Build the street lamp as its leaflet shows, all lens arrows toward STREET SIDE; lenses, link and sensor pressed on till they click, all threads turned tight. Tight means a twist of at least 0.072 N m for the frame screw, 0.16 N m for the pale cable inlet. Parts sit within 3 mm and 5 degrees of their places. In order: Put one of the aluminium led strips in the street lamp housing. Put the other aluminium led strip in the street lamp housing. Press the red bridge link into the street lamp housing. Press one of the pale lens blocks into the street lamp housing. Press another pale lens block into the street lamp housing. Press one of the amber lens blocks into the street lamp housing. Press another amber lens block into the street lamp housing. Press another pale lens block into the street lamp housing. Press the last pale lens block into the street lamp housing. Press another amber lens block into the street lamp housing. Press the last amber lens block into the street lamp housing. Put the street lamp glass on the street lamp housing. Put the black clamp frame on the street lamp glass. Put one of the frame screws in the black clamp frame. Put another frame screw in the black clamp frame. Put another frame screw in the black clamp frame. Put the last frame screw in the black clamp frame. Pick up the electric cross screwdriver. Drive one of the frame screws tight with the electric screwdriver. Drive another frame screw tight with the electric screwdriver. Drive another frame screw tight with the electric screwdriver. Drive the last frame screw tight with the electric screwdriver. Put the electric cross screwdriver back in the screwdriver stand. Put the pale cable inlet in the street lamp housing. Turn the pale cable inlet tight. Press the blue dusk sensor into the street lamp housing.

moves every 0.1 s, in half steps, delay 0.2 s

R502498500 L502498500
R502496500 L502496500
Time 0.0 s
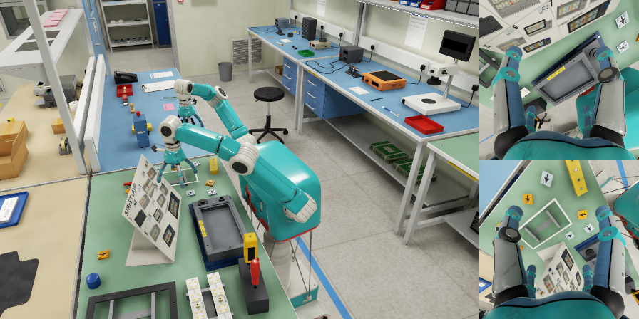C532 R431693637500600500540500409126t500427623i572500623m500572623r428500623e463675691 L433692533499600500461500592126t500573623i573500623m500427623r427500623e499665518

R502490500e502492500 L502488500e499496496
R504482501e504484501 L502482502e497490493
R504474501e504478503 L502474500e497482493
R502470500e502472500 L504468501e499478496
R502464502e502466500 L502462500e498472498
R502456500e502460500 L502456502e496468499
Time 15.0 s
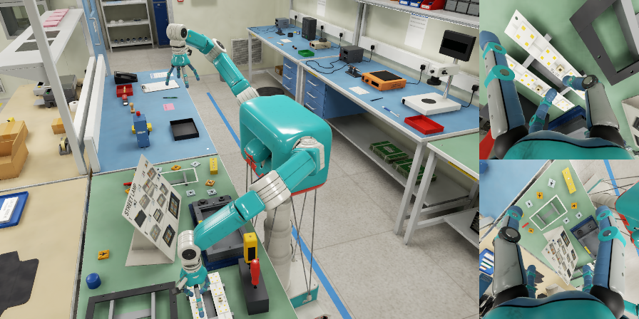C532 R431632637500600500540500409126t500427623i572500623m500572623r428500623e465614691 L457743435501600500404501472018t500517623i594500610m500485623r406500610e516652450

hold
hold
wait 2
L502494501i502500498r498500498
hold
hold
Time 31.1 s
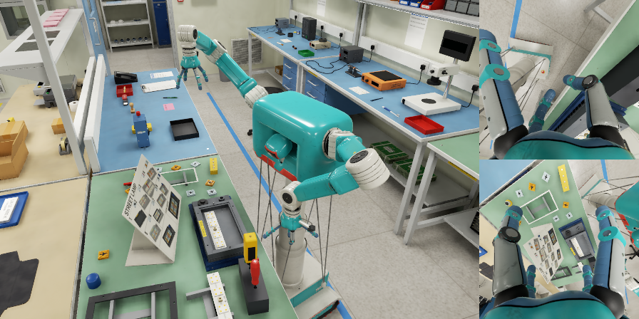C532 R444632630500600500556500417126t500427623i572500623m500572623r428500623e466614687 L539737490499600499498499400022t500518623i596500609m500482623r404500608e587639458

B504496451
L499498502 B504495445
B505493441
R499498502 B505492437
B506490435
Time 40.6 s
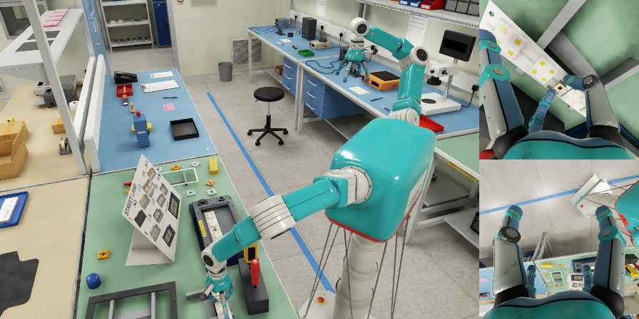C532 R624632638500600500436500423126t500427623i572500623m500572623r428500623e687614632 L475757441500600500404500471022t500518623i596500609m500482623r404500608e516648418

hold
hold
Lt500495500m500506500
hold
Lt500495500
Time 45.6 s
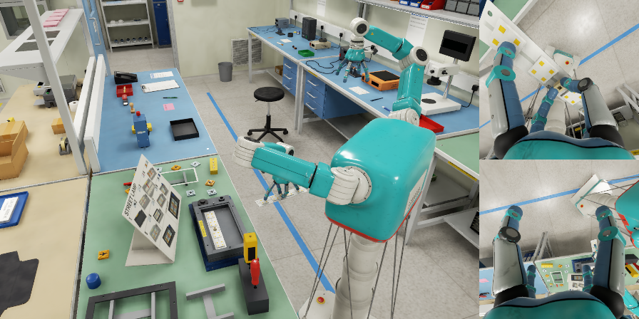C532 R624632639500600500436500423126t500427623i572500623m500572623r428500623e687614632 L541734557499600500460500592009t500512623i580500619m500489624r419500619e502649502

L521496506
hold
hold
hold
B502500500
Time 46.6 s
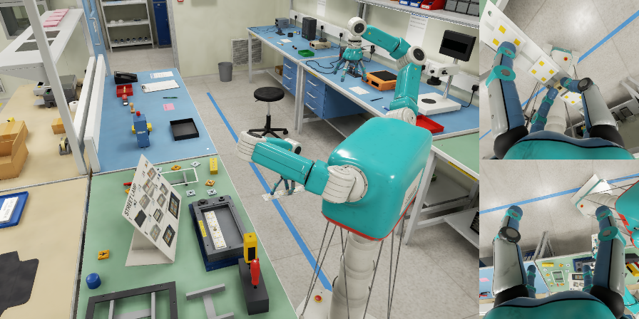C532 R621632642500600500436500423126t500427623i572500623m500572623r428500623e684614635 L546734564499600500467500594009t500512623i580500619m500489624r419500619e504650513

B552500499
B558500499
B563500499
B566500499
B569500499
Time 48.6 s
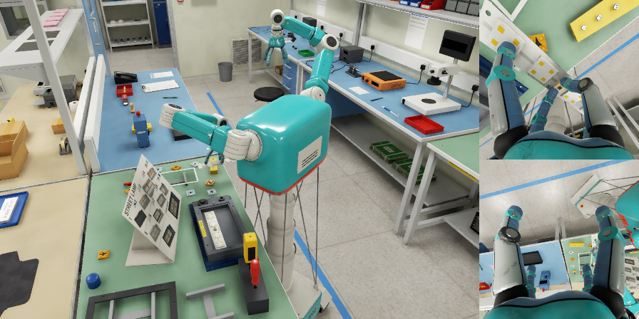C532 R544632707500600500436500423126t500427623i572500623m500572623r428500623e607614700 L469734629500600500467500594009t500512623i580500619m500489624r419500619e426650579

B499501527
R499498498 B499501533
B500502539
B500504546
B500505552
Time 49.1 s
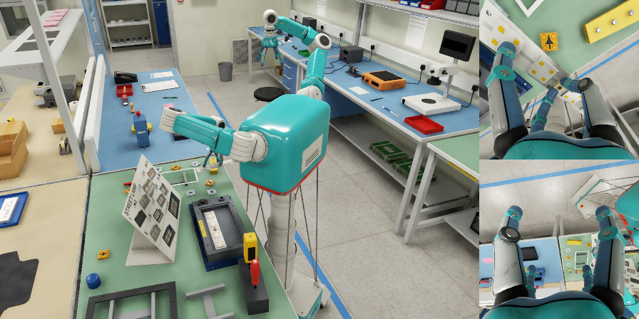C532 R534632706500600500444500417126t500427623i572500623m500572623r428500623e598614705 L466734622500600500459500591009t500512623i580500619m500489624r419500619e428651570

R499498498 L499498498 B500506558
B500508562
B500510567
Lt500494497i499500501m500512494 B500511571
B500513574
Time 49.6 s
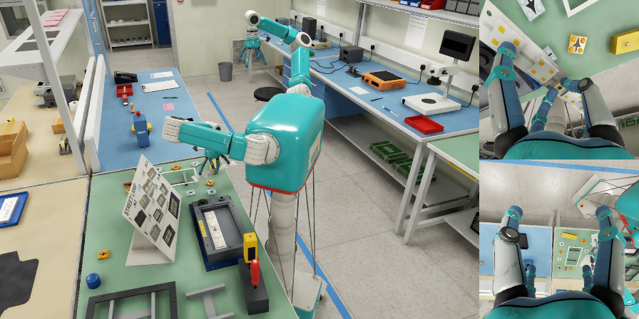C532 R510632704500600500462500408126t500427623i572500623m500572623r428500623e575614715 L461734607500600500441500581009t500512623i580500619m500489624r419500619e433651550

B500516575
R498498499 B500518576
L502498498 B500520577
B499523577
B499526576
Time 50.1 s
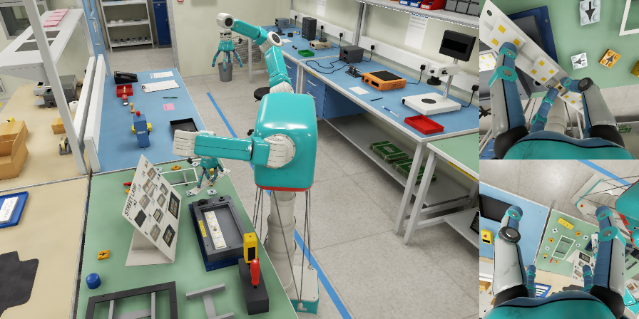C532 R476632691500600500490500400126t500427623i572500623m500572623r428500623e536614721 L458734585500600500420500560009t500512623i579500620m500489624r419500619e448651523

R502496500 B499529578
B499531578
B498534574
B498536571
B498540570
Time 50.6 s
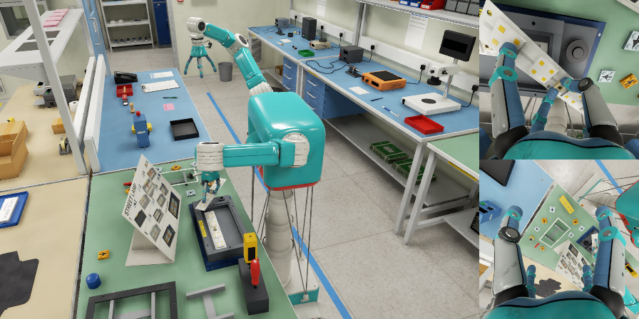C532 R445632667500600500522500402126t500427623i572500623m500572623r428500623e493614715 L461734561500600500405500532009t500512623i579500620m500489624r419500619e471651498

R503498499 B498543564
B497545561
B498547564
B499549570
B501551571
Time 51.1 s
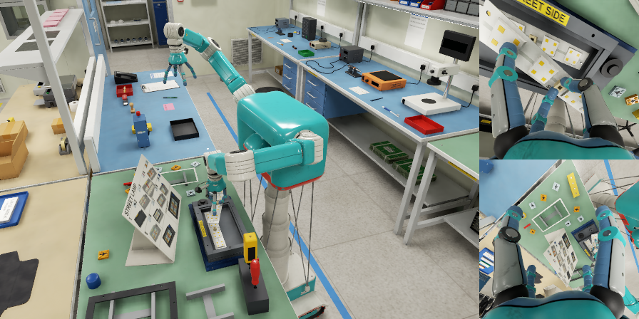C532 R426632642500600500546500411126t500427623i572500623m500572623r428500623e458614699 L469734543500600500400500507009t500512623i579500620m500489624r419500619e496651485

L499498497 B504553569
B507554560
B508556534
B507557522
B506559515
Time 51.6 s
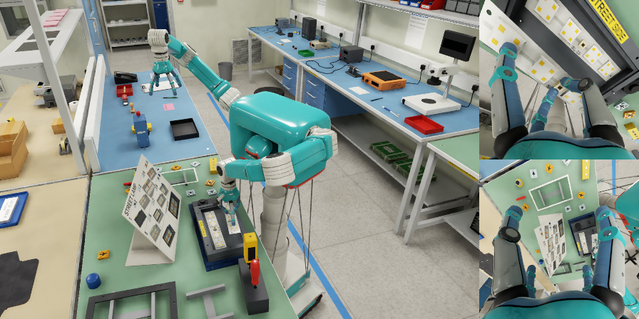C532 R415632610500600500569500427126t500427623i572500623m500572623r428500623e430614674 L483734526500600500402500479009t500512624i579500620m500489624r419500619e525650478

R504496504 L501496501 B505561509
B504561505
B503562508
B503562509
hold
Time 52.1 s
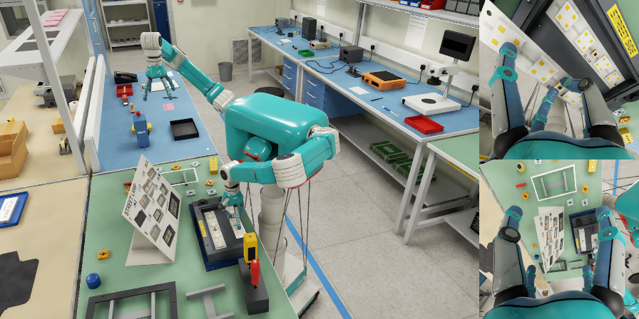C532 R411632600500600500574500433126t500427623i572500623m500572623r428500623e421614663 L486734522500600500404500471009t500512623i579500620m500489624r419500619e534650477

hold
hold
hold
hold
hold
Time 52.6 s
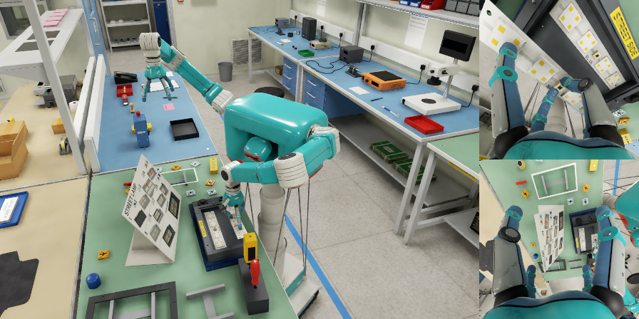C532 R411632598500600500575500434126t500427623i572500623m500572623r428500623e419614661 L487734521500600500405500470009t500512623i579500620m500489624r419500619e535650477

hold
hold
hold
hold
L488506514 B500500500
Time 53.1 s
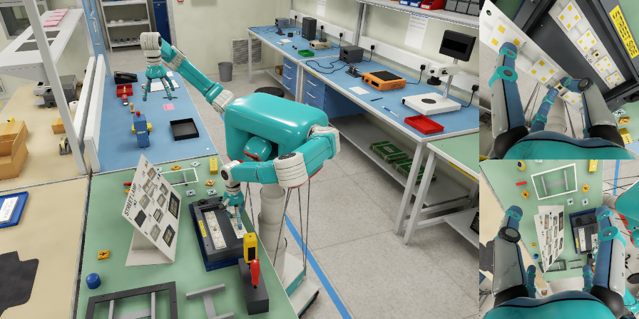C532 R411632598500600500575500434126t500427623i572500623m500572623r428500623e419614661 L487734521500600500405500470009t500512623i579500620m500489624r419500619e535650477

L473516527
L466530531500502500500
R504496510 L465534536
L476538524500502500500
L492534509
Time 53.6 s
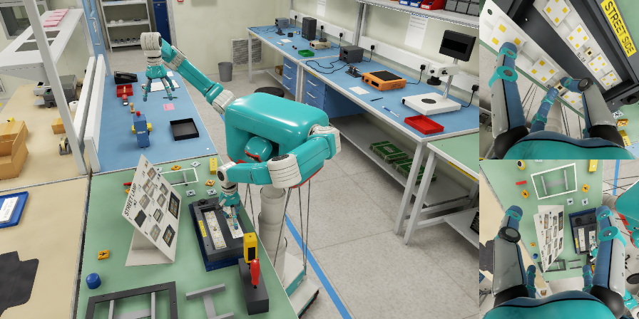C532 R412632598500600500575500434126t500427623i572500623m500572623r428500623e419614661 L483738525500600500405500470009t500512624i579500620m500489624r419500619e530654480

R504496499 L503520500
R503496497
hold
R500498500 L501496501
L503498500
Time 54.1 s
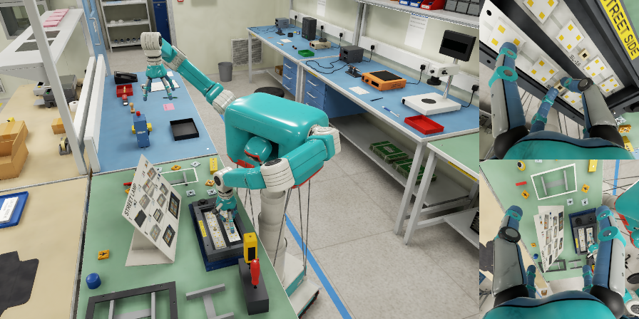C532 R412632599500600500575500434126t500427623i572500623m500572623r428500623e419614661 L479745528500600500404500472009t500512624i579500620m500489624r419500619e525660483

L503508500
L503518500500498500500
L500520500
L499518499
hold
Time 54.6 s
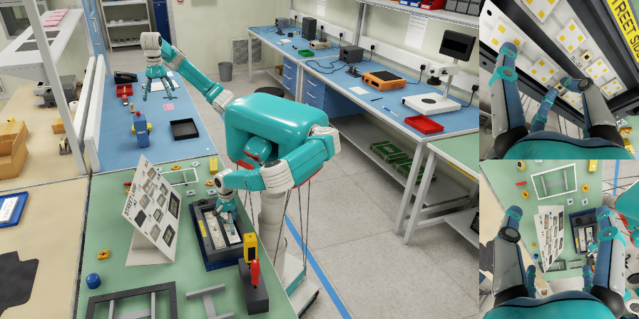C532 R411632598500600500575500434126t500427623i572500623m500572623r428500623e419614661 L479748528500600500404500471009t500512624i579500620m500489624r419500619e525661483

hold
hold
L501500501
L501504501
R501498501 L501508501
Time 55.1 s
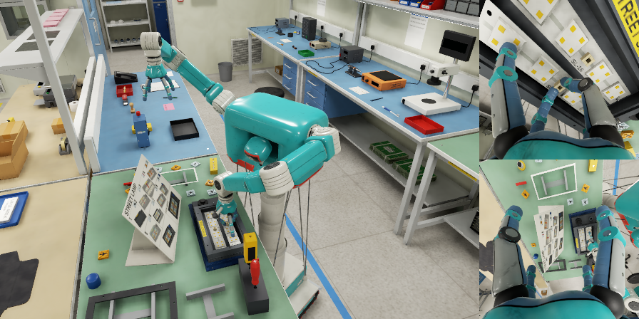C532 R411632598500600500575500434126t500427623i572500623m500572623r428500623e419614661 L479750528500600500404500471009t500512624i579500620m500489624r419500619e525663483

L501508501
L501508501
L501508501
L501506501
hold
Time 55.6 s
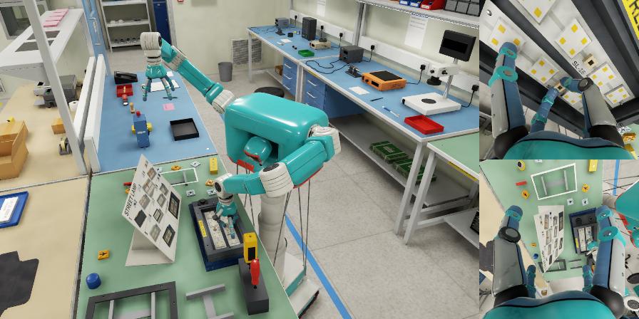C532 R411632598500600500575500434126t500427623i572500623m500572623r428500623e419614661 L479753528500600500404500471009t500512624i579500620m500489624r419500619e525665483

hold
Lt500497499m500505498
Lt500499500m500501500
Lt500502500m500498500
Lt500503500m500497500
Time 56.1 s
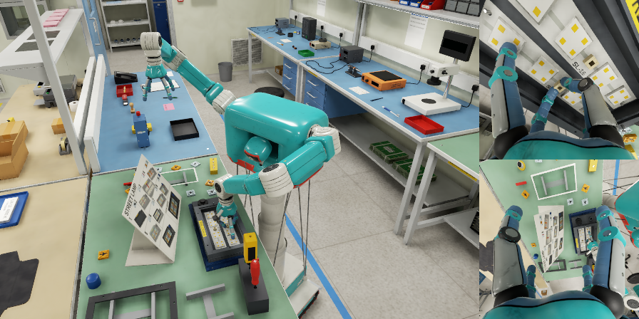C532 R412632599500600500575500434126t500427623i572500623m500572623r428500623e419614661 L479753528500600500404500471010t500512624i579500620m500489624r419500619e525665483

Lt500504500m500496500
Lt500505500i505500497m500494500r496500497
Lt500506500i511500493m500493500r491500494
Li512500492r490500493
Lt500504500i512500492m500494500r490500492
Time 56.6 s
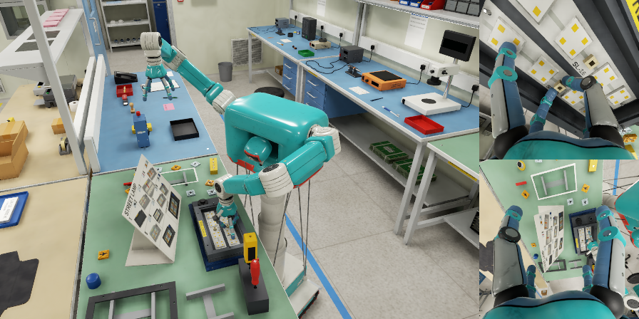C532 R411632599500600500575500434126t500427623i572500623m500572623r428500623e419614661 L479753528500600500404500471017t500516623i581500619m500486623r417500619e525665483

Lm500494501r493500494
Li506500496m500493501r495500496
Lr496500497
Lt500498500m500492502
Lt500497500i502500498m500492503
Lt500497500m500492503
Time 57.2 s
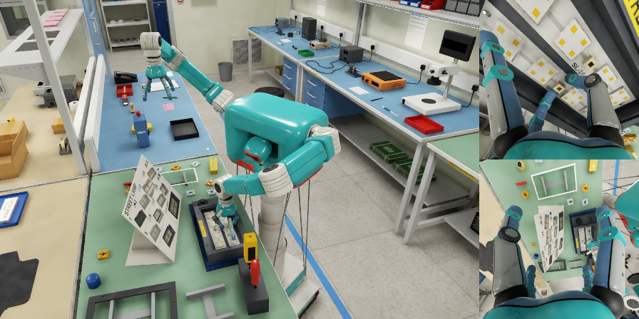C532 R411632598500600500575500434126t500427623i572500623m500572623r428500623e419614661 L479753528500600500404500471022t500521623i595500610m500485621r405500609e524665483

R494514505500492500500t500508500i492500500m500492500r508500500 L504494502m500491503
R477542510500480500500t500512500i488500500m500488500r512500500 L504488502t500497500m500492503
R459572518500468500500t500511500i489500500m500489500r511500500 L504476502t500498500m500492503
R448592523500460500500t500509499i490500499m500490499r510500499 L503466503t500499500
R444602524500454500500t500506500i489500500m500490500r511500500 L504454499m500501500
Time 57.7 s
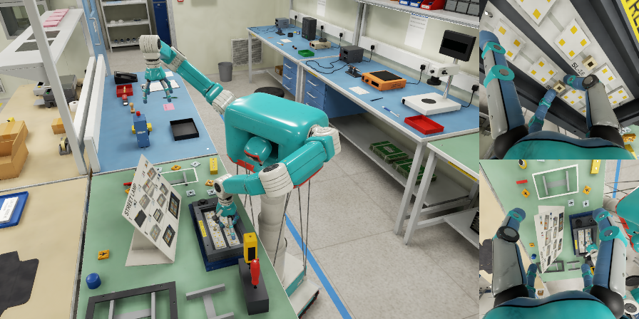C532 R409636599500600500579500439118t500434624i566500624m500566624r434500624e418616663 L479753527500600500404500471022t500518623i595500610m500482623r404500608e525665483

R442604525500452500500t500505500i489500500m500489500r511500500 L513442491500496500500t500501500m500505499
R443604527500452500500t500505500i488500500m500488500r512500500 L532434476500488500500
R443606527499452501500t500506500i489500500m500489500r511500500 L559432461500476500500m500504499e563444459
R443606527499450501500t500508500i489500500m500489500r511500500 L576434450500470500500e580438458
R443604527500452500500t500508500i488500500m500488500r512500500 L581434446500470500500
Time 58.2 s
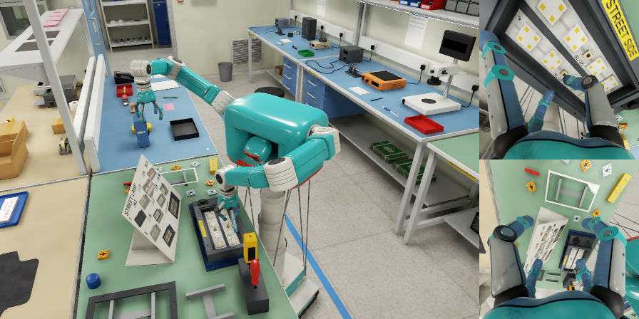C532 R394664605501600500597499476092t500445623i550500623m500550623r450500623e415629671 L482740525500600500406500467024t500517623i595500610m500480624r404500608e529656480

R442604525501452501500t500509500i488500500m500488500r512500500 L582432445499468499500
R442602525500452503500t500508500i488500500m500488500r512500500e493510498 L581432446500468497500
R442604525499450501500t500511500i488500500m500488500r512500500 L581434446501470499500
R442604525499450501500t500512500i494500500m500494500r506500500 L582432445500470500500
R443606527500452500500t500512500i494500500m500494500r506500500 L582432445499468499500
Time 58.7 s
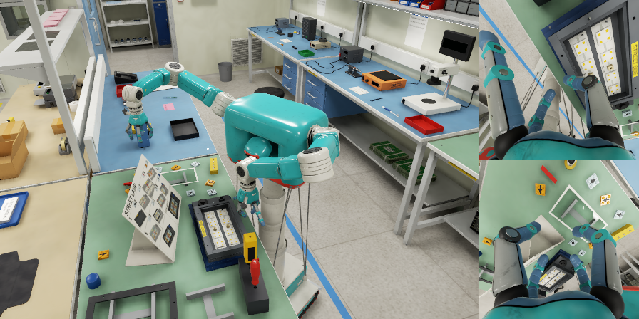C532 R378693611500600501598499520063t500457623i534500624m500534624r466500624e414636674 L503723511500600500419500442022t500518623i595500610m500482624r404500608e555641469

R442604525500452500500t500509500i498500500m500498500r502500500 L579432445500468497500
R442604525499452501500t500508497i485500495m500485495r515500495 L579434445500468497500
R442602525499450501500t500503500i499500500m500499500r501500500 L581434446500470500500
R443602524500452503500t500508498i490500496m500489496r510500496 L579434448500470500500
R445600523500454503500t500515495i482500491m500482491r518500491 L578436449500470497500
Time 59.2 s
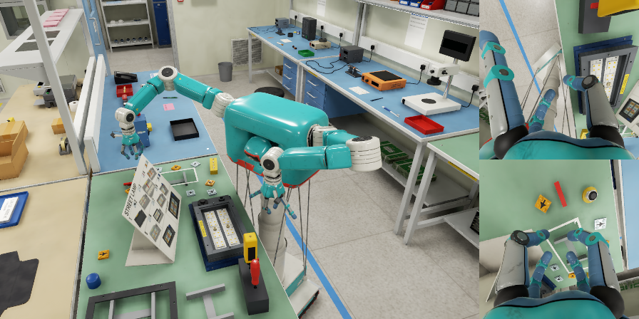C532 R362721618501600500580499561038t500472623i524500623m500524623r476500623e408640666 L525705496500600500439500421022t500518623i595500610m500482624r404500608e590633470

R457590518500462500500t500500501i505500501m500504501r495500501 L566444454500474497500
R477574510500480500500 L551456464499480499500
R493550504 L532472479500488500500
R500520500 L515486492
R501502499499500501500t500499500
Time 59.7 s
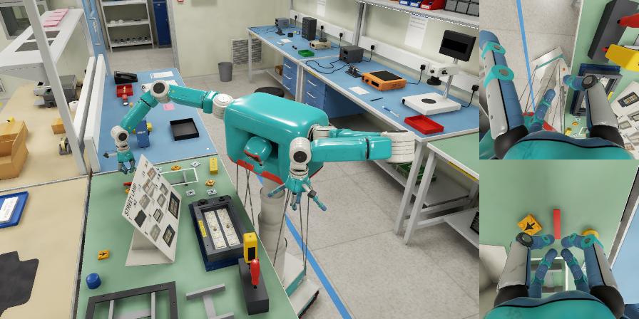C532 R350745623501600500555499584019t500481621i513500619m500513619r487500619e400653655 L542691484500600500459500409022t500518623i595500610m500482624r404500608e616633480

L500498500499500499500
hold
hold
hold
R501496501
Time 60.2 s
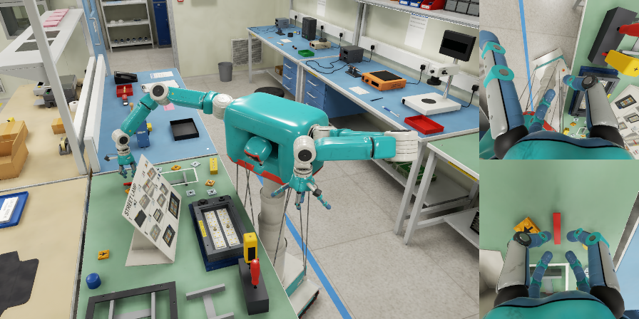C532 R350750622500600500554500584035t500475623i525500623m500524623r475500623e400654654 L545689482500600500462500407022t500518623i595500610m500482624r404500608e618633481

R501494501
hold
Rm500501500
hold
hold
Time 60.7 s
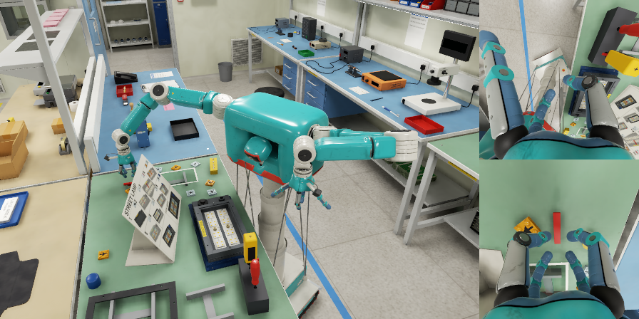C532 R350749623500600500554500584035t500475623i525500623m500524623r475500623e400654654 L545689482500600500462500407022t500518623i595500610m500482624r404500608e618633481

R499518499500498500500
R497538497
R497546494500498500500
R499546496
R499538499 L501498501
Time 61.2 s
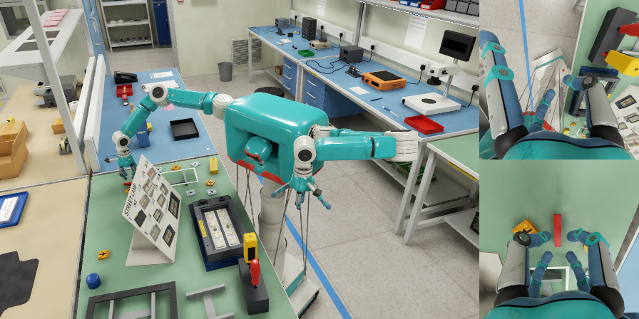C532 R349754622500600500553500585036t500475623i525500623m500525623r475500623e399657652 L545689482500600500462500407022t500518623i595500610m500482624r404500608e618633481

R500526500
R501512501
R501502501
R501498501
hold
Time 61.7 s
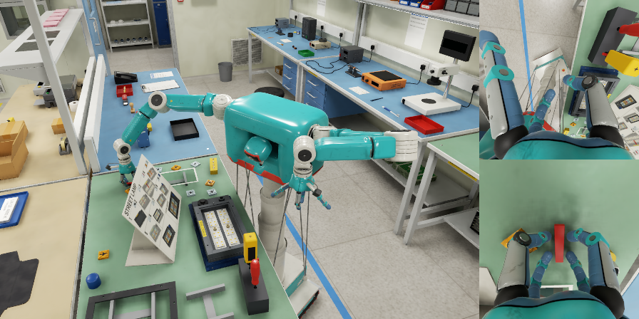C532 R349763621500600500553500585036t500475623i525500623m500525623r475500623e398663649 L545689482500600500462500407022t500518623i595500610m500482624r404500608e618633481

hold
hold
R501500501t500504500i497500500m500496500r503500500
Rt500509500i492500500m500492500r508500500
Rt500504498i494500498m500494498r506500498
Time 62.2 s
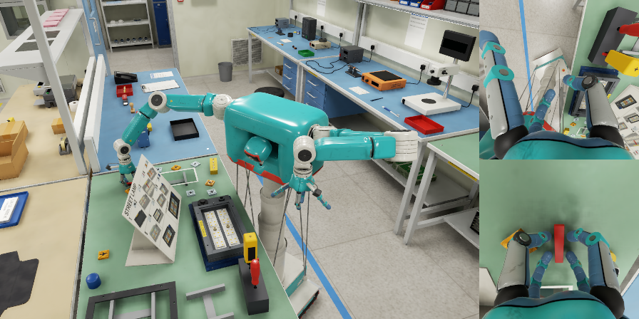C532 R349763621500600500553500585036t500475623i525500623m500525623r475500623e398663649 L545689482500600500462500407022t500518623i595500610m500482624r404500608e618633481

Rt500502500i498500500m500498500r502500500
Rt500504500i496500500m500496500r504500500
Rt500503501i498500501m500498501r502500501
Rt500504501i496500501m500496501r504500501
Rt500502499i497500499m500497499r503500499
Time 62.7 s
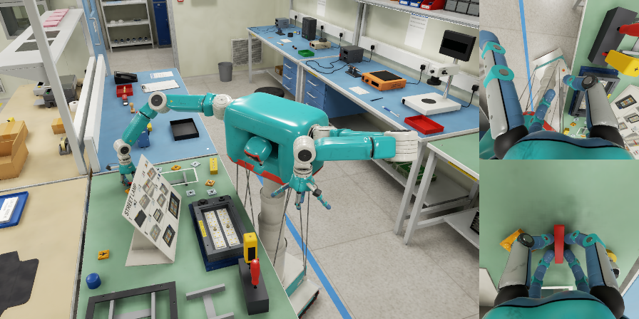C532 R349763621500600500553500585025t500481623i519500623m500519623r481500623e398663649 L545689482500600500462500407022t500518623i595500610m500482624r404500608e618633481

Rt500507496i489500495m500489495r510500495
Rt500512493i483500490m500482490r517500490
R500498500t500513493i482500490m500482490r518500490
Rr516500491
hold
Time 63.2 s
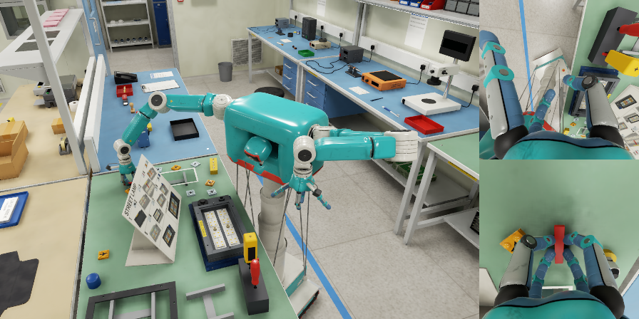C532 R349763622500600500553500585018t500484622i516500622m500516623r484500622e398663649 L545689482500600500462500407022t500518623i595500610m500482624r404500608e618633481

hold
R500492500
R500486500
R500480500
R501474499
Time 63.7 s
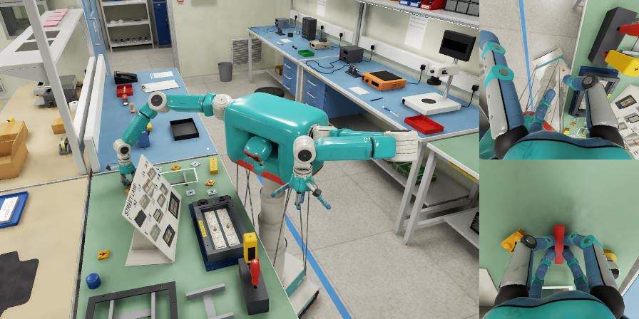C532 R349763621500600500553500585017t500485622i516500622m500516622r484500622e398663649 L545689482500600500462500407022t500518623i595500610m500482624r404500608e618633481

R507452493
R521430487e508444515
R534410475e513436523
R544396466e520434531
R550390463501498499500e524442535
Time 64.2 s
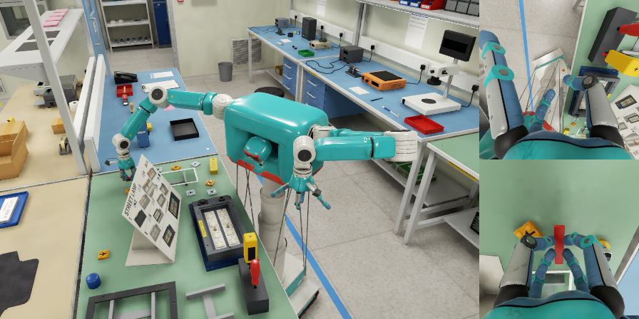C532 R351753620500600500553500585017t500485622i516500622m500516622r484500622e399655652 L545689482500600500462500407022t500518623i595500610m500482624r404500608e618633481

R550390463e524454535
R549390462e523458528
R550390460
R550390460
R550390460499498499500
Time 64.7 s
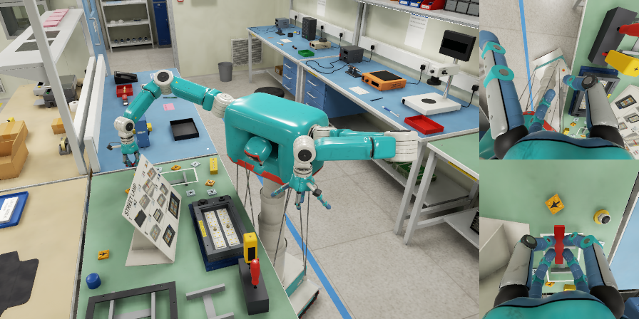C532 R363724610500600500552500585017t500485622i516500622m500516622r484500622e405640661 L545689482500600500462500407022t500518623i595500610m500482624r404500608e618634481

R552392459
R558398456
R569416446
R583436436
R593462430501498499500e499466457
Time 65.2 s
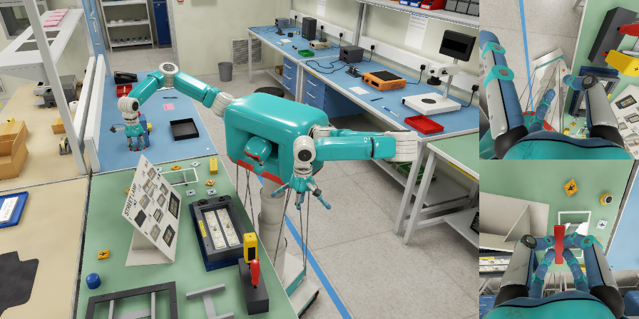C532 R377696599500600500551500586017t500485622i516500622m500516622r484500622e409633664 L545689482500600500462500407022t500518623i595500610m500482624r404500608e618634481

R599482425e497464446
R600494423e496468436
R600498423e498472429
R600498423499498499500e503470422
R600498423e507470415
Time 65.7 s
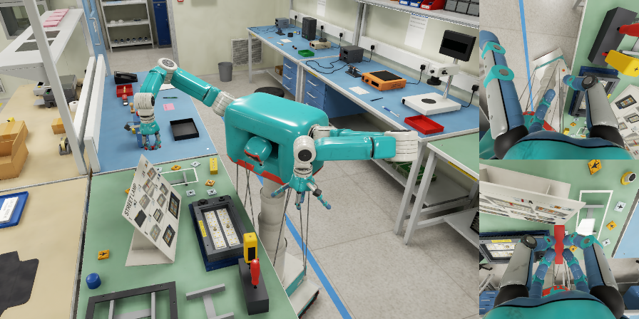C532 R402687580500600501550499587017t500485622i516500622m500516622r484500622e409625651 L545689482500600500462500407022t500518623i595500610m500482624r404500608e618633481

R600498423e512470409
R602498425e519474405
R600498423497498500500e527476401
R599506425e534482400
R594524429
